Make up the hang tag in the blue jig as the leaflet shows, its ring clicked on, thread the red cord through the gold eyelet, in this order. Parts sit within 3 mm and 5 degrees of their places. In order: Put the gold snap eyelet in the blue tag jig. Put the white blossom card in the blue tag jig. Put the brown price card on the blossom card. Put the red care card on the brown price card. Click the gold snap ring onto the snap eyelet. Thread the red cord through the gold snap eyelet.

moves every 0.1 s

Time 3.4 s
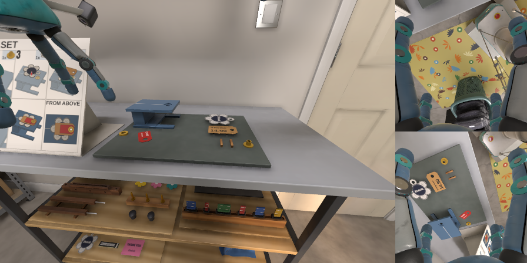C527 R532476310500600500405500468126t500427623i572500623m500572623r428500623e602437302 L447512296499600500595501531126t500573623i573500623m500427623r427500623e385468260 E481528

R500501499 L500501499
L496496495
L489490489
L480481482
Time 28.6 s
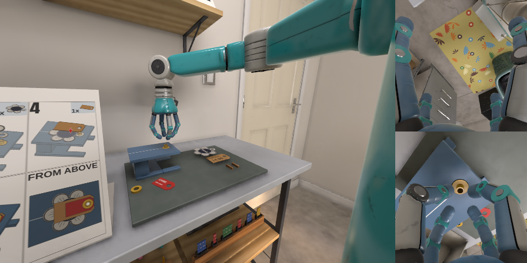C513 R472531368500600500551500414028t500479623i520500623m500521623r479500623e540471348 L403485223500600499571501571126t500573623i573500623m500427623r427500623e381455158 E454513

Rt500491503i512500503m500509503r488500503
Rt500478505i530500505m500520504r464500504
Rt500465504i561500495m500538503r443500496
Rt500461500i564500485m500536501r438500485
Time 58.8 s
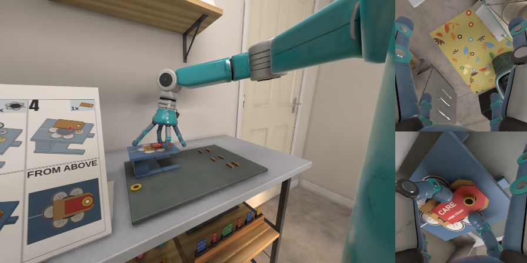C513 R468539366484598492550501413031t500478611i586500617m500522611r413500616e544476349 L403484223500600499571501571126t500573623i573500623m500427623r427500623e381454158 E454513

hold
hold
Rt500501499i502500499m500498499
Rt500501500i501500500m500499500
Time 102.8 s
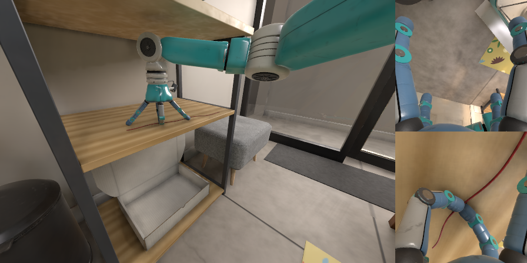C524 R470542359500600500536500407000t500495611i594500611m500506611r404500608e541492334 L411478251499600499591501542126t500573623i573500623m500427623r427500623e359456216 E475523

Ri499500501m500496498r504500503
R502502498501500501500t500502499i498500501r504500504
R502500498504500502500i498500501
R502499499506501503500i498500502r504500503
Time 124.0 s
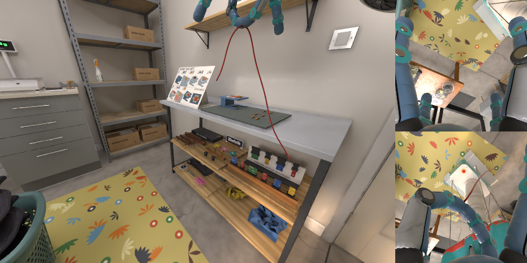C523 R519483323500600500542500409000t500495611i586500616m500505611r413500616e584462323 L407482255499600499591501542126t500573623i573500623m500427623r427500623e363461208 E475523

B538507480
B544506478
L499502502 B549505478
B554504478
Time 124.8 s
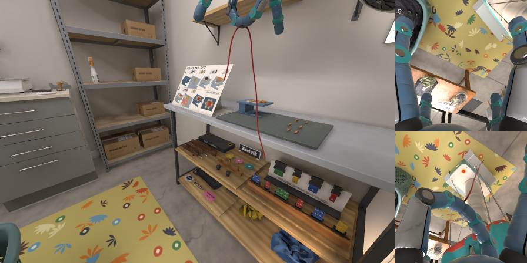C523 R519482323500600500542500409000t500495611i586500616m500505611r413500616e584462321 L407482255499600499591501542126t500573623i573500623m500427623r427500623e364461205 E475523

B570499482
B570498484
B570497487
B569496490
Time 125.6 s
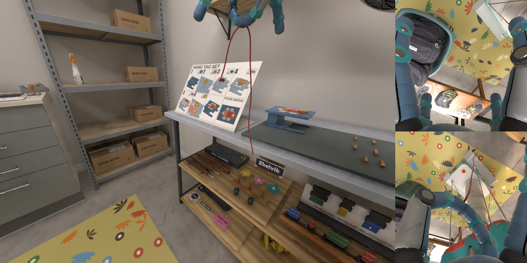C523 R519482323500600500542500409000t500495611i586500616m500505611r413500616e584462322 L407482255499600499591501542126t500573623i573500623m500427623r427500623e364461206 E475523

B550496505
B544496508
B538496509
B531496510
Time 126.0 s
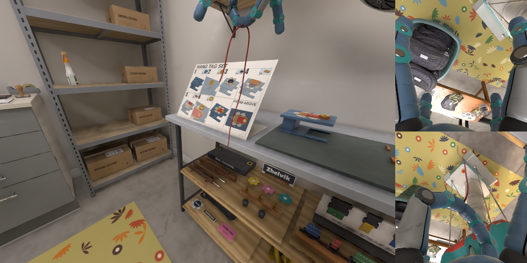C523 R519482323500600500542500409000t500495611i586500616m500505611r413500616e583462323 L407481255499600499591501542126t500573623i573500623m500427623r427500623e363461207 E475523

B524496512
B517496514
B509496515
B504497509
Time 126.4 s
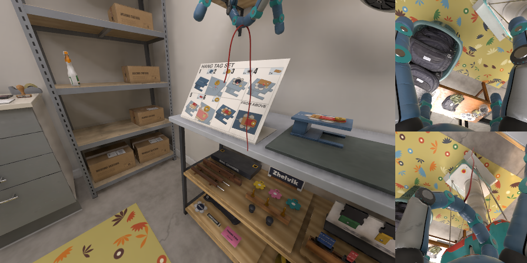C523 R519483323500600500542500409000t500495611i586500616m500505611r413500616e583462324 L407482255499600499591501542126t500573623i573500623m500427623r427500623e363461209 E475523

B505497492
B509497474
B514497460
R501502502 B518496449
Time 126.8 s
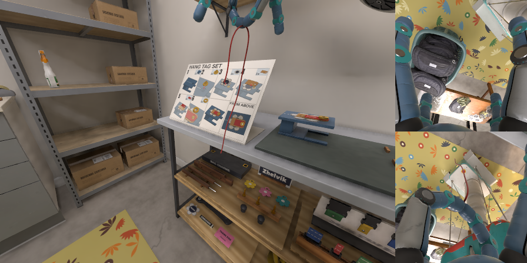C523 R519482323500600500542500409000t500495611i586500616m500505611r413500616e580463326 L407482256499600499591501542126t500573623i573500623m500427623r427500623e363461205 E475523

R501501500 L501501501500501500500 B521494444
B523492444
B525490448
R500501499500501500500 B526488449
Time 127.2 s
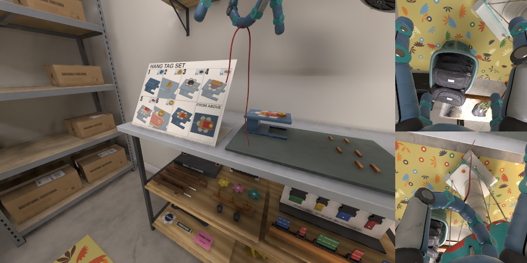C523 R519482323500600500542500409000t500495611i586500616m500505611r413500616e581463326 L407482256499600499591501542126t500573623i573500623m500427623r427500623e363461205 E475523

B525486452
R501501500 B524484458
L500501499 B522482467
B518481476
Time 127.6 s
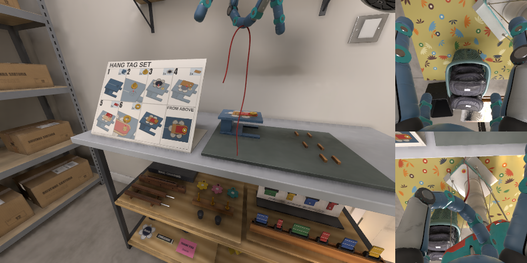C523 R519483323500600500541500409000t500495611i586500616m500505611r413500616e582463325 L407482256499600499591501542126t500573623i573500623m500427623r427500623e363461206 E475523

B513479489
L501500497 B508478504
R500500498500499500500
hold
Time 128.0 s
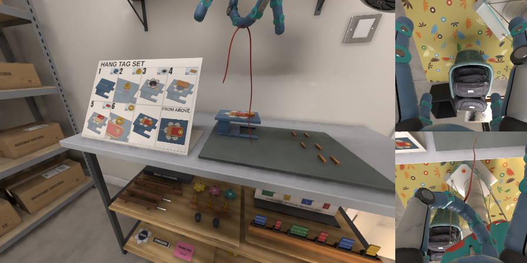C523 R519483323500600500542500409000t500495611i586500616m500505611r413500616e584463324 L407481255499600499591501542126t500573623i573500623m500427623r427500623e362461210 E475523

R500500498
hold
hold
hold
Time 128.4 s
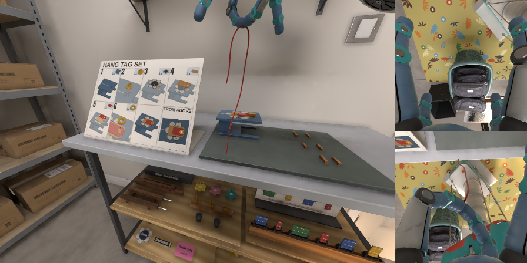C523 R519482323500600500542500409000t500495611i586500616m500505611r413500616e583463325 L407482255499600499591501542126t500573623i573500623m500427623r427500623e362461210 E475523

hold
hold
B500500500
hold
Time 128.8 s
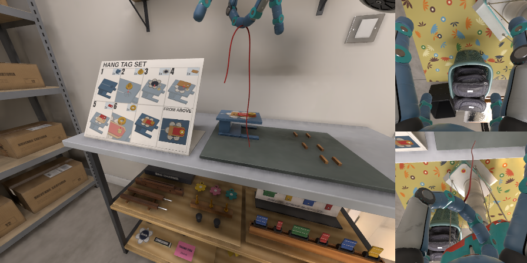C523 R519482323500600500542500409000t500495611i586500616m500505611r413500616e583463324 L407482255499600499591501542126t500573623i573500623m500427623r427500623e362461210 E475523

hold
hold
hold
hold
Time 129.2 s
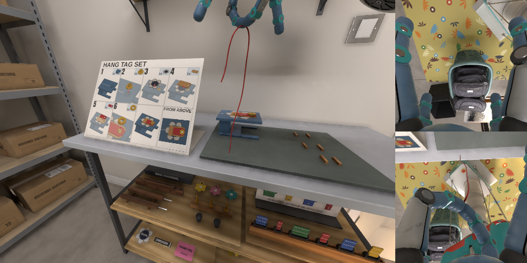C523 R519482323500600500542500409000t500495611i586500616m500505611r413500616e583463325 L407481255499600499591501542126t500573623i573500623m500427623r427500623e362461210 E475523

hold
hold
hold
hold
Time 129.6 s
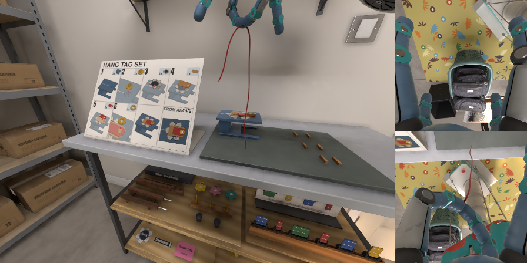C523 R519482323500600500542500409000t500495611i586500616m500505611r413500616e583463325 L407481255499600499591501542126t500573623i573500623m500427623r427500623e362461210 E475523

hold
hold
R503502502500501500500e505496498
R506504505500503501500e512495496
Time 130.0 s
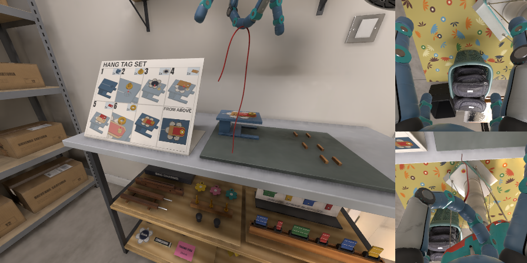C523 R520483324500600500541500409000t500495611i586500616m500505611r413500616e583462324 L407481255499600499591501542126t500573623i573500623m500427623r427500623e362461210 E475523

R511506509500505501500e517494494
R514509513499507501500e521493492
R518512519499509502500e525492489
R522514523500511503500e529492486
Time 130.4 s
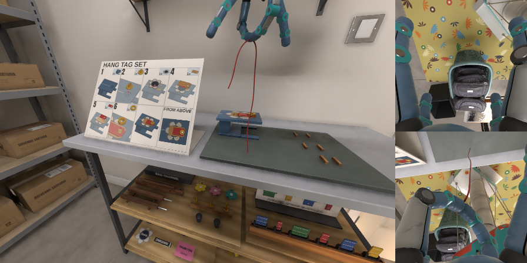C523 R526487331497600499530500405000t500495611i586500616m500505611r413500616e593459321 L407482255499600499591501542126t500573623i573500623m500427623r427500623e362461209 E475523

R527517527500515504500e532497484
R531519531500519505500
R532520533500521505500
R532520533500521505500
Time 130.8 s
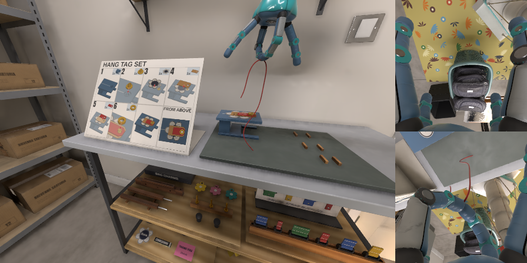C523 R540495345490600500501500400000t500495611i586500616m500505611r413500616e605460314 L407481255499600499591501542126t500573623i573500623m500427623r427500623e362461210 E475523

R532520533500520505500
R530519531500517504500
R527517528500513503500
R523515524501509502500
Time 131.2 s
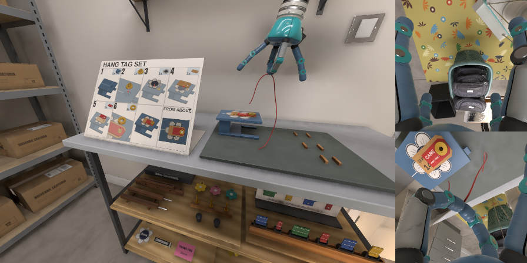C523 R552503358485599503478499402000t500496611i586500616m500505611r413500616e612463309 L407481255499600499591501542126t500573623i573500623m500427623r427500623e362461210 E475523

R519512519501506501500
R515509515501505501500
R510507510501504501500
R506505506
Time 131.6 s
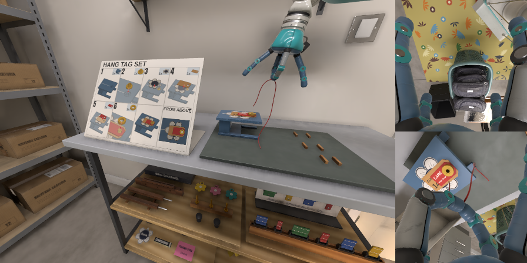C523 R558506364484599505471500404000t500496611i586500616m500505611r413500616e614464308 L407481255499600499591501542126t500573623i573500623m500427623r427500623e362461210 E475523

R503502502500501500500
hold
hold
hold
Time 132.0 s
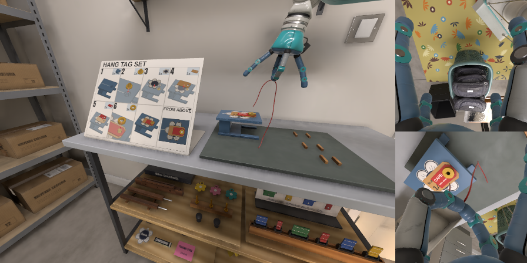C523 R558506365484599505471500404000t500496611i586500616m500505611r413500616e614465309 L407481255499600499591501542126t500573623i573500623m500427623r427500623e362461210 E475523

hold
R499501499
R498500499
hold
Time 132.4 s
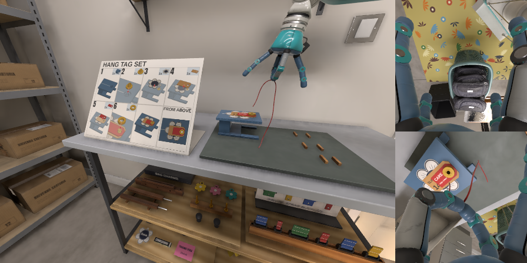C523 R558506365484599505471500404000t500496611i586500616m500505611r413500616e614465309 L407481255499600499591501542126t500573623i573500623m500427623r427500623e362461210 E475523

hold
hold
hold
hold
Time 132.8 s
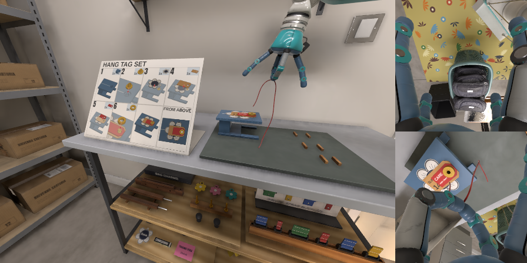C523 R558506365484599505471500404000t500496611i586500616m500505611r413500616e614465309 L407481255499600499591501542126t500573623i573500623m500427623r427500623e362461210 E475523

hold
hold
hold
hold
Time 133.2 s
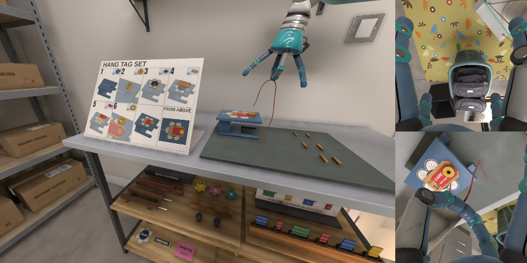C523 R558506365484599505471500404000t500496611i586500616m500505611r413500616e614465309 L407481255499600499591501542126t500573623i573500623m500427623r427500623e362461210 E475523

hold
hold
hold
hold
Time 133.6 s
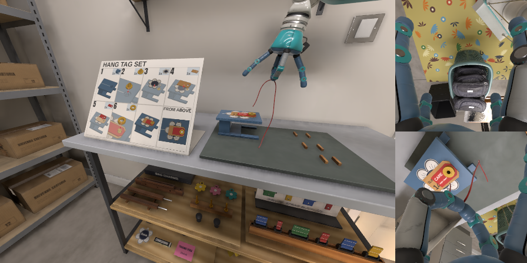C523 R558506365484599505471500404000t500496611i586500616m500505611r413500616e614465309 L407481255499600499591501542126t500573623i573500623m500427623r427500623e362461210 E475523

hold
R501502500
R502503501
R503505503
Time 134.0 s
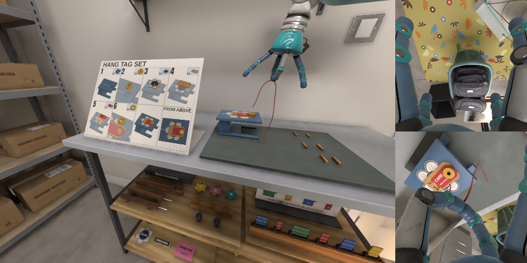C523 R558507365484599505471500404000t500496611i586500616m500505611r413500616e614465309 L407481255499600499591501542126t500573623i573500623m500427623r427500623e362461210 E475523

R503506504
R503506504
R504506503
R503504502
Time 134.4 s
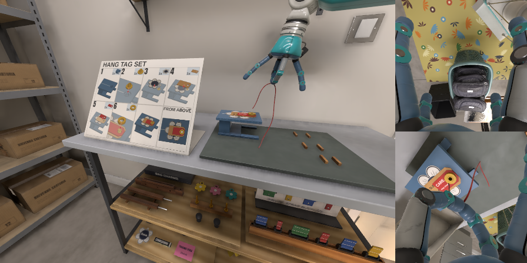C523 R560509367484599505471500404000t500496611i586500616m500505611r413500616e613466309 L407481255499600499591501542126t500573623i573500623m500427623r427500623e362461210 E475523

R502503501
hold
R501501500
hold
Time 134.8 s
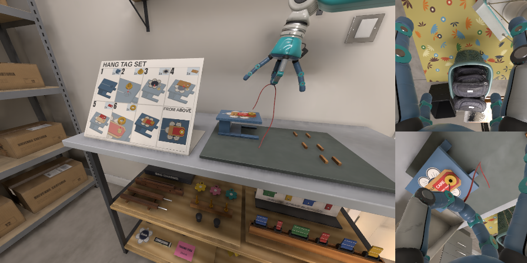C523 R560509367484599505471500404000t500496611i586500616m500505611r413500616e613466309 L407481255499600499591501542126t500573623i573500623m500427623r427500623e362461210 E475523

hold
hold
hold
hold
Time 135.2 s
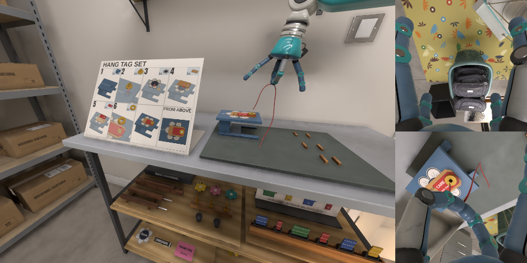C523 R560509367484599505471500404000t500496611i586500616m500505611r413500616e613466309 L407481255499600499591501542126t500573623i573500623m500427623r427500623e362461210 E475523

hold
R501502499
R501504499
R501506499
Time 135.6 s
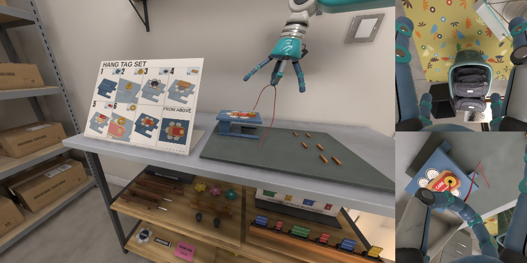C523 R560510367484599505471500404000t500496611i586500616m500505611r413500616e614466309 L407481255499600499591501542126t500573623i573500623m500427623r427500623e362461210 E475523

R500506499
R499507499
R499508499
R499508500
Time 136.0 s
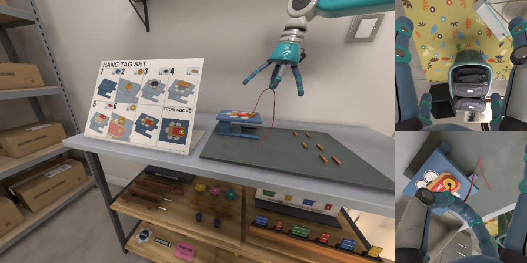C523 R560513367484599505471500404000t500496611i586500616m500505611r413500616e614467309 L407481255499600499591501542126t500573623i573500623m500427623r427500623e362461210 E475523

R499507500
R498508500
R497509500
R496510500
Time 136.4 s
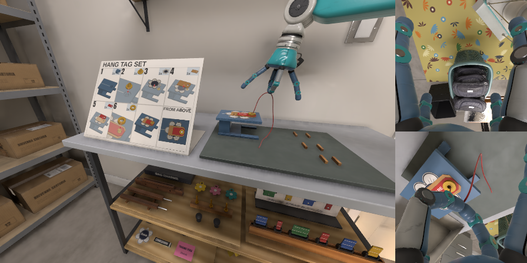C523 R559517368484599505471500404000t500496611i586500616m500505611r413500616e613469310 L407481255499600499591501542126t500573623i573500623m500427623r427500623e362461210 E475523

R495512500
R496514500
R497516500
R496517500
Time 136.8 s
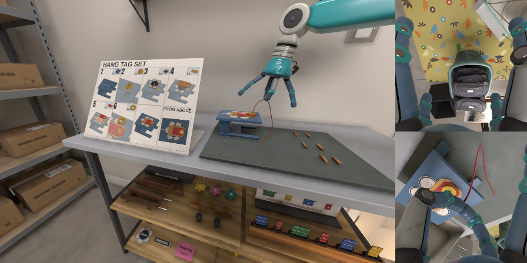C523 R557523368484599505471500404000t500496611i586500616m500505611r413500616e612471311 L407481255499600499591501542126t500573623i573500623m500427623r427500623e362461210 E475523

R496517500
R497514501500500499500
R497510501499500497500
R496506500499500496500
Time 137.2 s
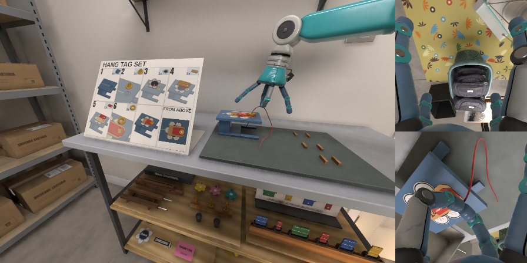C523 R555528369487599504471500404000t500496611i586500616m500505611r413500616e610474313 L407481255499600499591501542126t500573623i573500623m500427623r427500623e362461210 E475523

R497504500499500496500
R497504501499500495500
R497504501499500495500
R497504501499500495500
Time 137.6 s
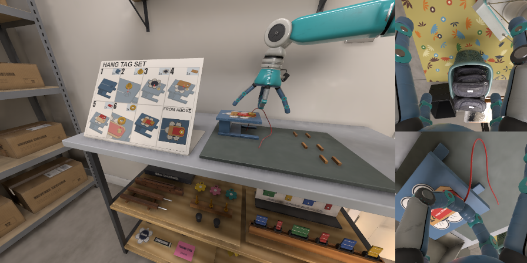C523 R554530369494600502471500404000t500496611i586500616m500505611r413500616e607475315 L407481255499600499591501542126t500573623i573500623m500427623r427500623e362461210 E475523

R497504500499500496500
R498503500499500496500
R498502500499500497500
R499502500499500498500
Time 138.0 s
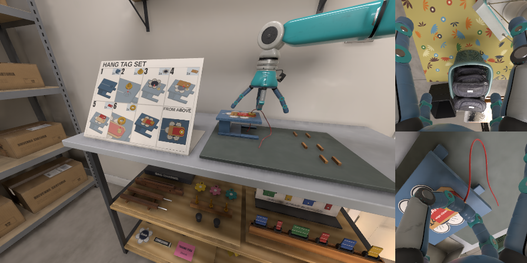C523 R553531370499600500471500404000t500496611i586500616m500505611r413500616e603476317 L407481255499600499591501542126t500573623i573500623m500427623r427500623e362461210 E475523

R500502500
R500501500500500499500
hold
R500500499
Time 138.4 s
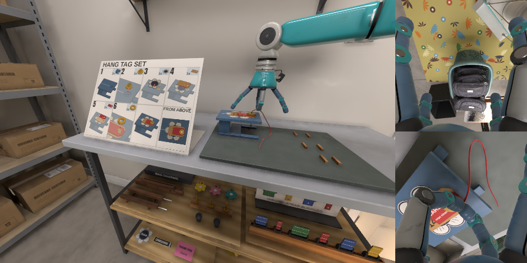C523 R553531370500600500471500404000t500496611i586500616m500505611r413500616e602476318 L407481255499600499591501542126t500573623i573500623m500427623r427500623e362461210 E475523

hold
hold
Ri501500500
Rt500499499i503500498m500500498r498500499
Rt500493500i507500495m500507500r494500495
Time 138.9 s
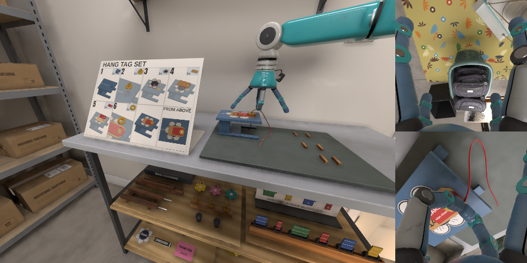C523 R553531370500600500471500404000t500495611i588500615m500505611r412500615e602476318 L407481255499600499591501542126t500573623i573500623m500427623r427500623e362461210 E475523

Rt500488500i507500494m500511500r491500493
Ri508500494m500511501
hold
hold
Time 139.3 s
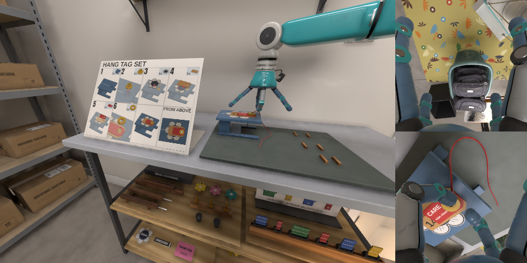C523 R553531370500600500471500404019t500484611i596500609m500516611r404500609e602476318 L407481255499600499591501542126t500573623i573500623m500427623r427500623e362461210 E475523

hold
R500500499
R500493499
R501486499
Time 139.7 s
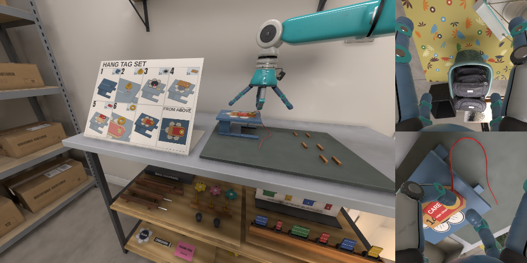C523 R553529370500600500471500404020t500483611i596500609m500517611r404500609e602475318 L407481255499600499591501542126t500573623i573500623m500427623r427500623e362461210 E475523

R502482499
R505482497
R513479493
R522476488
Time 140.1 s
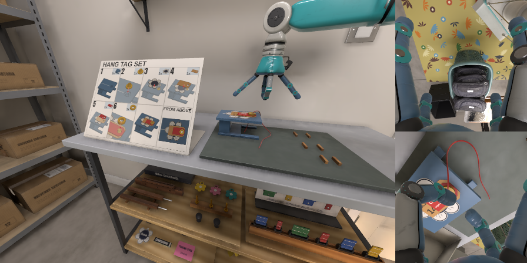C523 R557519368500600500471500404020t500483611i596500609m500517611r404500609e605472316 L407481255499600499591501542126t500573623i573500623m500427623r427500623e362461209 E475523

R530471484
R535468482
R536466482e525476475
R534468482
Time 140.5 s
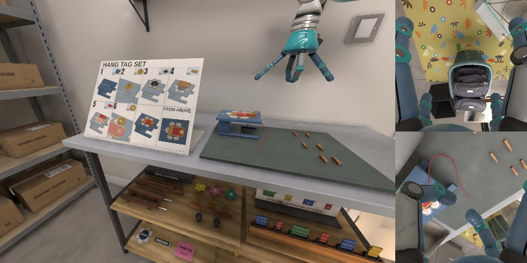C523 R571505360500600500471500404020t500483611i596500609m500517611r404500609e616463307 L407481255499600499591501542126t500573623i573500623m500427623r427500623e362461210 E475523

R527474486
R519483490
R510492495
hold
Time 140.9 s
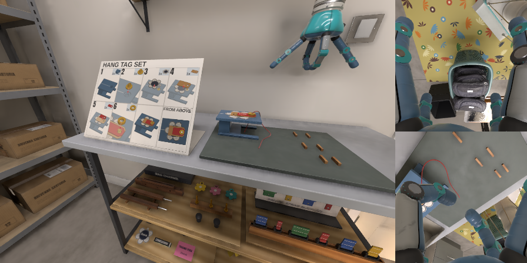C523 R578499356500600500471500404020t500483611i596500609m500517611r404500609e621458300 L407482255499600499591501542126t500573623i573500623m500427623r427500623e362461210 E475523

hold
hold
hold
hold
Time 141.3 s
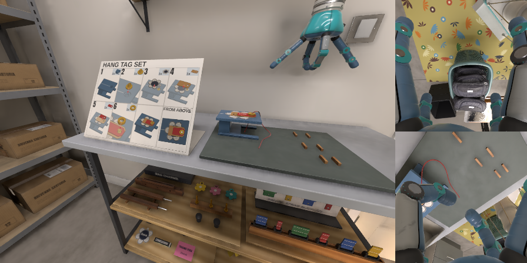C523 R578499356500600500471500404020t500483611i596500609m500517611r404500609e621458300 L407482255499600499591501542126t500573623i573500623m500427623r427500623e362461210 E475523

hold
hold
hold
hold
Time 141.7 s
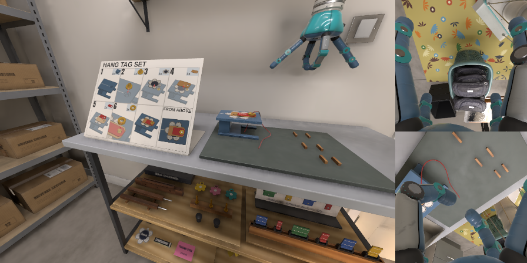C523 R578499356500600500471500404020t500483611i596500609m500517611r404500609e621458300 L407482255499600499591501542126t500573623i573500623m500427623r427500623e362461210 E475523

hold
hold
hold
hold
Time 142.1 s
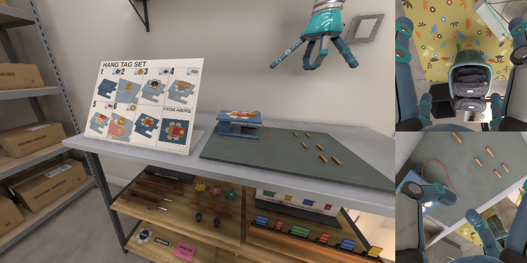C523 R578499356500600500471500404020t500483611i596500609m500517611r404500609e621458300 L407482255499600499591501542126t500573623i573500623m500427623r427500623e362461210 E475523

hold
hold
hold
hold
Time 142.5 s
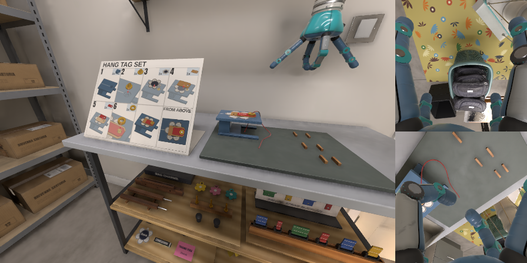C523 R578499356500600500471500404020t500483611i596500609m500517611r404500609e621458300 L407482255499600499591501542126t500573623i573500623m500427623r427500623e362461210 E475523

done
